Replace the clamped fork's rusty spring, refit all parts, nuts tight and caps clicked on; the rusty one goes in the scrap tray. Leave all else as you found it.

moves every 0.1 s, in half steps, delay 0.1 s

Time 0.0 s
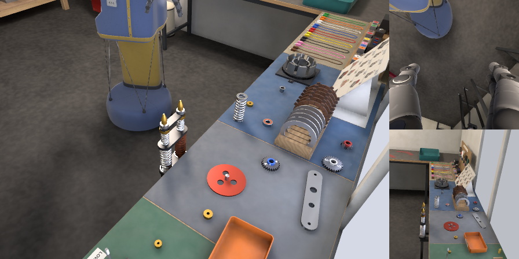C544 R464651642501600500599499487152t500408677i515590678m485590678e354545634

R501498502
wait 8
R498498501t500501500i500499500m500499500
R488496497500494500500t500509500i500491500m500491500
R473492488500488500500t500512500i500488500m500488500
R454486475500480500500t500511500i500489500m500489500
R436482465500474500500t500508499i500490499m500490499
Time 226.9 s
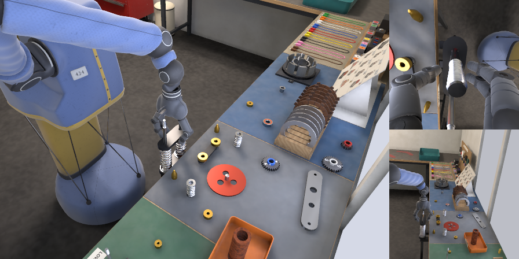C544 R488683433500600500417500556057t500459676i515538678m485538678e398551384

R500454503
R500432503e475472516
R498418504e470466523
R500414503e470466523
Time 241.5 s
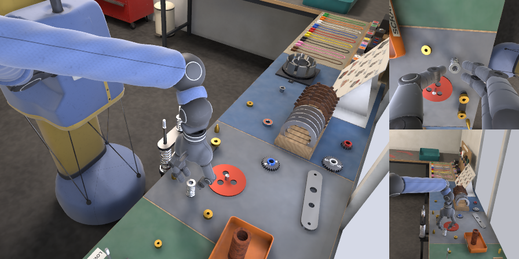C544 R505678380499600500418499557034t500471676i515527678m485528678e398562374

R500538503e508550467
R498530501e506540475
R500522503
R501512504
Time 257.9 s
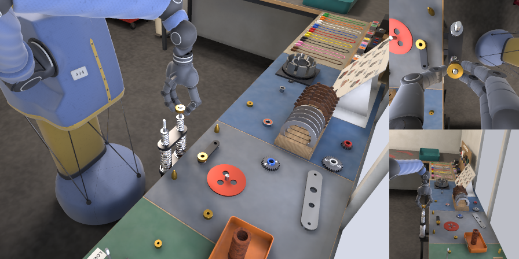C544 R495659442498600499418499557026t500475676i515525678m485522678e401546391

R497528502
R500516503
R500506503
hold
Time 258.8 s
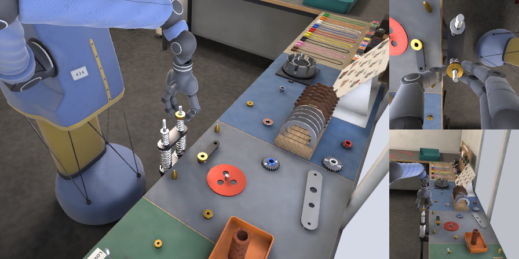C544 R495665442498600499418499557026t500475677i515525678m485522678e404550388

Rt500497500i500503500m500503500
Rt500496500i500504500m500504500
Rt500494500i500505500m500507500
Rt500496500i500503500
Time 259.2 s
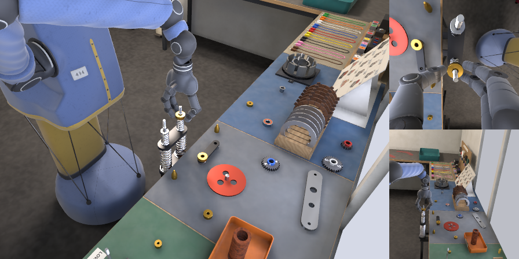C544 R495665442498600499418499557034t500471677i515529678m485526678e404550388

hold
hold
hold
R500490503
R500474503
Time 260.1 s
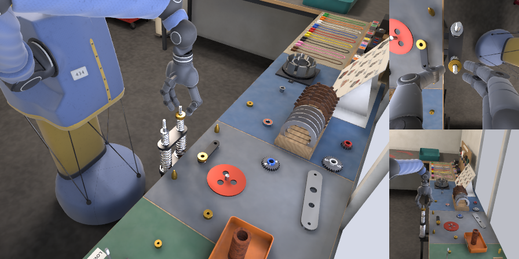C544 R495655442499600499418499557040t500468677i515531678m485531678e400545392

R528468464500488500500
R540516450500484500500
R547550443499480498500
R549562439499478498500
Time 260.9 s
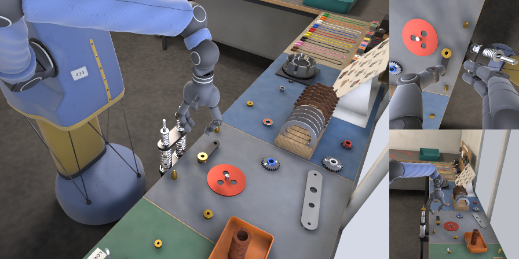C544 R511663420499600500406499535040t500468677i515531678m485531678e407550391

R514576482498492497500
R506556495
R500530500
R500510503
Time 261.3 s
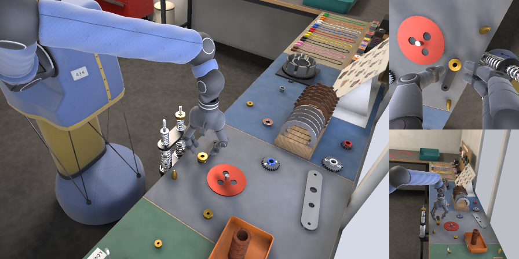C544 R515680414500600500404500528040t500468677i515531678m485531678e413559386

R498500504500500500500
hold
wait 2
R500508503
R498518504e506510495
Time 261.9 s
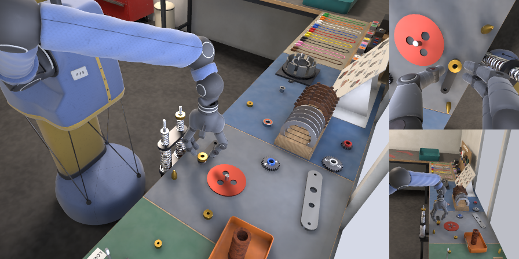C544 R515682414500600500404500528040t500468677i515531678m485531678e414560385

R498524501e508512494
R498524501e508516491
R500520503e508518491
R498514504e505514494
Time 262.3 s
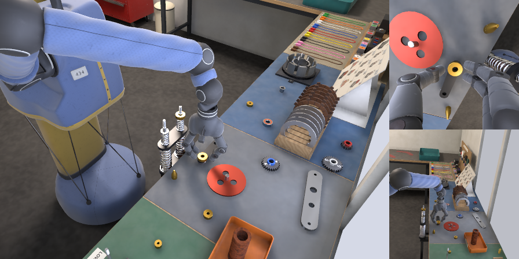C544 R515687414500600500404500529040t500468677i515531678m485531678e415562385

R498506504e504508495
Re502504496
hold
hold
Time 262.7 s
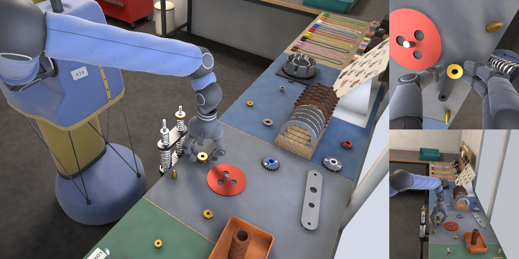C544 R515689414500600500404500529040t500468677i515531678m485531678e416563384

hold
Rt500506500i500494500m500495500
hold
Rt500506500i500494500m500495500
Rt500506500i500494500m500495500
Rt500501499i500499499m500495500
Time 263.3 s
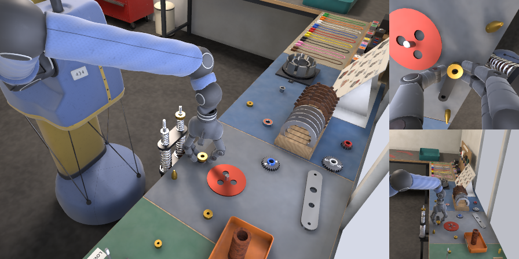C544 R515689414500600500404500529031t500473677i515526678m485526678e416563384

Ri500499499m500495500
Rt500504499i500496499m500499500
Rt500510498i500493499m500497499
Rt500512497i500492498m500496498
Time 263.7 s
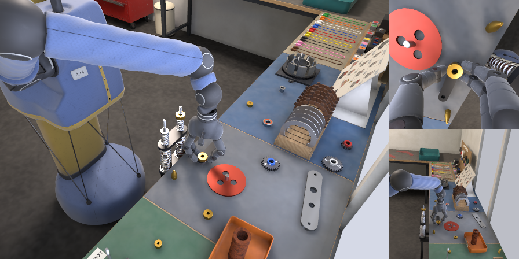C544 R515689414500600500404500529029t500473677i515525678m485523678e416563384

Ri500492498m500495498
R500488503i500491497
R500474503
R498454504
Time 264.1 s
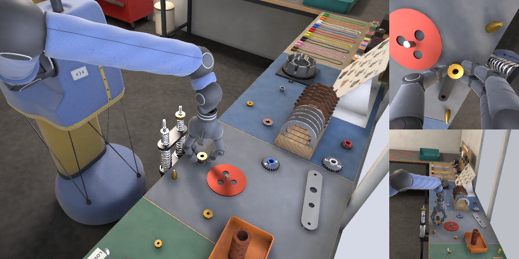C544 R515688414500600500404500529026t500476677i515525679m485523678e415563384

R494434505500502500500
R486422505500504500500t500510497m500494498e472466513
R479418508500506500500t500512496i500489497m500493498e465462514
R466418511500508500500t500513496m500492498e459464508
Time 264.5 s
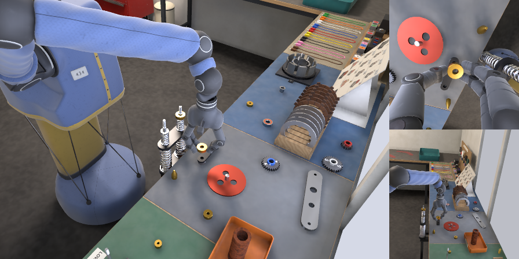C544 R514676415500600500405500530026t500475677i515525678m485523678e410556386

R454418515500512500500e451464504
R443420517500516500500i500488497
R432426519500518503500m500492497
R427434519500520503500
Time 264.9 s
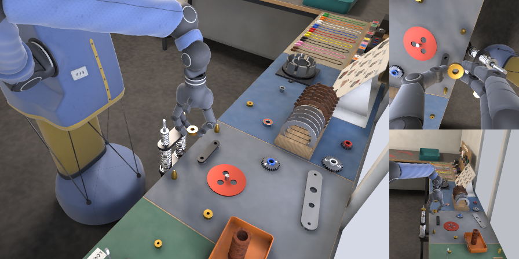C544 R504658417501600500408501538026t500476677i515525679m485523678e398548387

R428438521500520503500
R433458520501520502500e444484492
R439488518501518502500
R457512512500512503500
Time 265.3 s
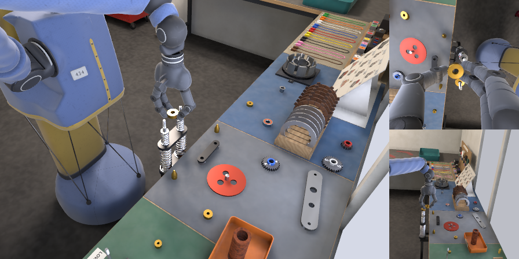C544 R488646421501600500415501552025t500476677i515525679m485523678e383542385

R480528507
R496524505
R498510504
R498498504
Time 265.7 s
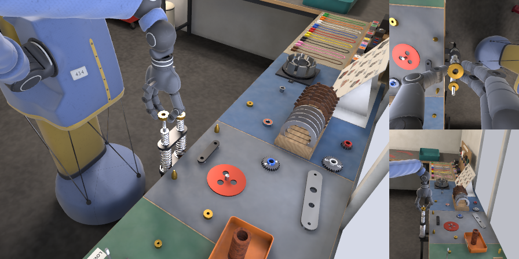C544 R482650422500600500418500557025t500476677i515525679m485523678e381544382

hold
hold
hold
hold
R500500503
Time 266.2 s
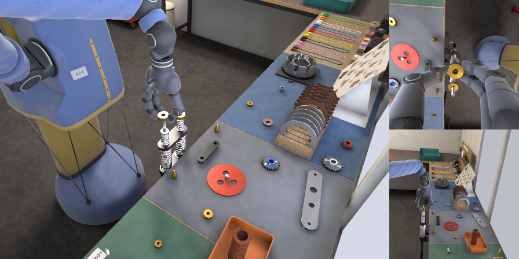C544 R482651423500600500418500557025t500476677i515525679m485523678e381545382

R500502503500500503500
R501504502498500504500
R502504503
R500506503498500501500
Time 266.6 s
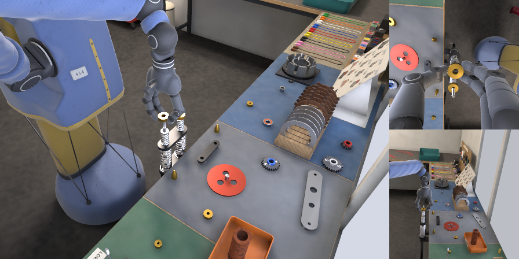C544 R482651422498600499418499557025t500476677i515525679m485523678e382544383

R498508501498500501500
R500508503
R501506504
R500502503
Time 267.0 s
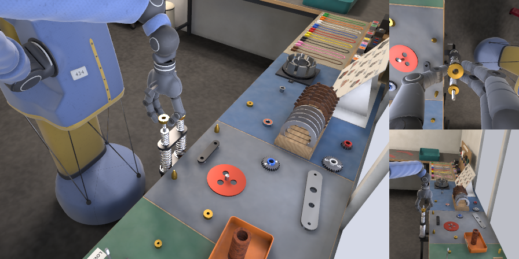C544 R482654422497600499418499557025t500476677i515525679m485523678e384545383

hold
hold
R500512503
R500526503
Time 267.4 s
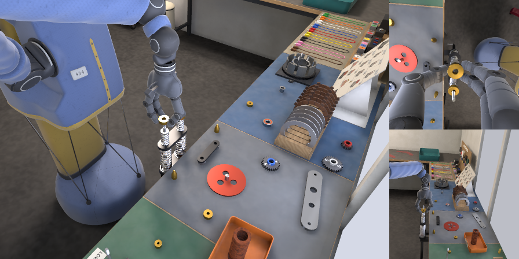C544 R482655422498600499418499557025t500476677i515525679m485523678e384545383

R500534503e512516489
R500536503e512516489
R500530503e509516488
R498518501
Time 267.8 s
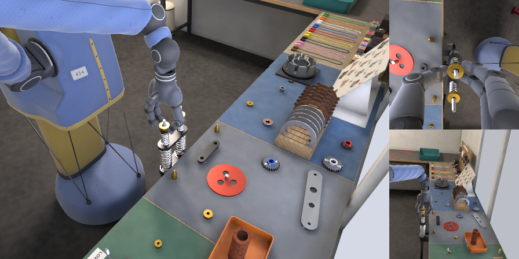C544 R483663423497600499417499556025t500477677i515525679m485524678e386548381

R498508501
hold
hold
hold
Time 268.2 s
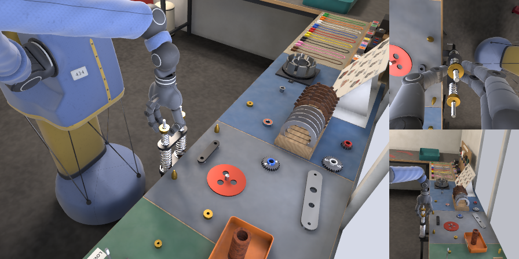C544 R483665423497600499418499557025t500477677i515525679m485524678e387550380

Rt500506498i500493498m500495499
Rt500501500i500499500m500499500
Rt500498500i500502500m500502500
Rt500497500i500503500m500503500
Rt500496500i500504500m500504500
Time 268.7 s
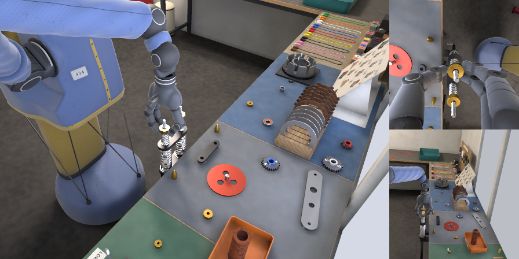C544 R482665423497600499418499557029t500475677i515527679m485525678e387550380

Rt500493500i500506500m500506500
Ri500503500m500506500
Ri500501499m500502500
R500498503
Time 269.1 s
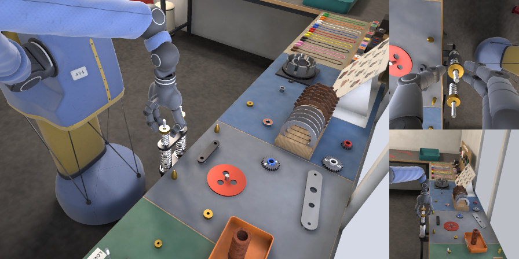C544 R482665422497600499418499557041t500468677i515532679m485532678e387550380

hold
R500490503
R500476503
R500454503
R500434503
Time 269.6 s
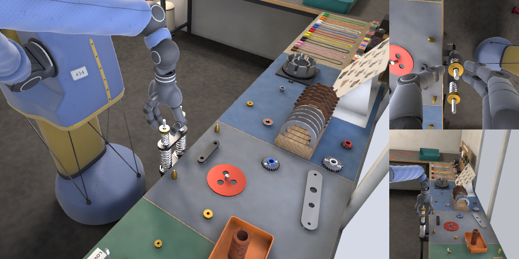C544 R483661422498600499418499557041t500467677i515531678m485531678e386549380

R505424504e485468526
R515424504e494466535
R532452506
R556500505500500500500
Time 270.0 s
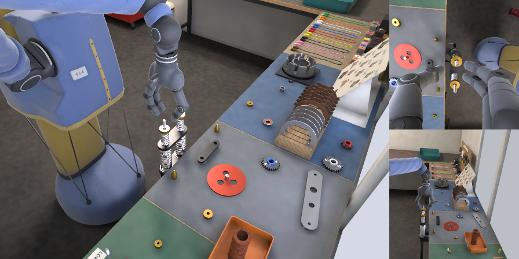C544 R485646423498600499418499557041t500467677i515531678m485531678e383542386

R572540503502500499500
R578558504
R575560507500500497500e574534505
R575560507e572536506
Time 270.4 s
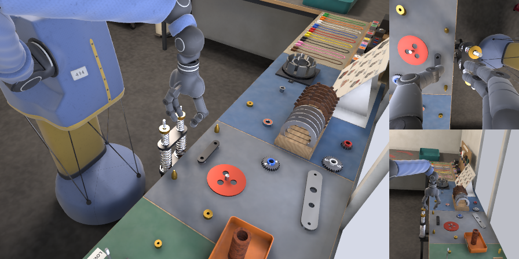C544 R501655423497600500418498557041t500467677i515531678m485531678e397546389

R573564508499500496500e572542503
R569570506e570548500
R555574504e559550496
R540578503500500497500e549550489
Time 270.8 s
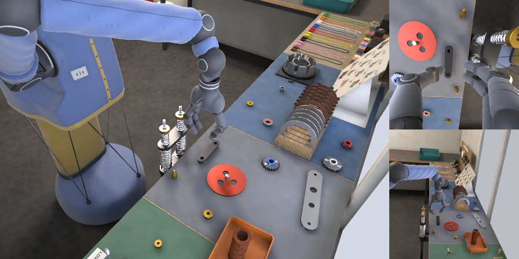C544 R517670424499600500417499556041t500467677i515531678m485531678e413554391

R522570503e532544483
R508550504e518532484
R501528504e509520488
hold
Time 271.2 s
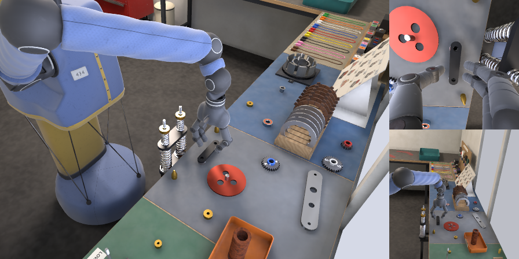C544 R521684424499600500417499556041t500467677i515531678m485531678e421562390

hold
hold
R500498503
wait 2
R500508503499502498500t500502500i500498500m500499500
R498518504
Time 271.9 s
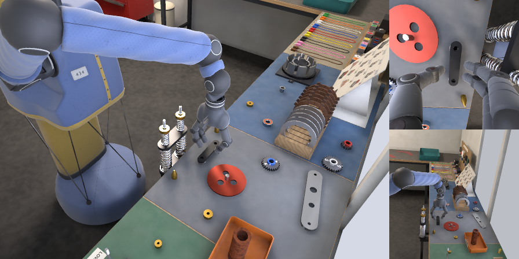C544 R521684424500600500417500556041t500467677i515531678m485531678e422563389

R498522504
R500522503
R500518503
R500512503
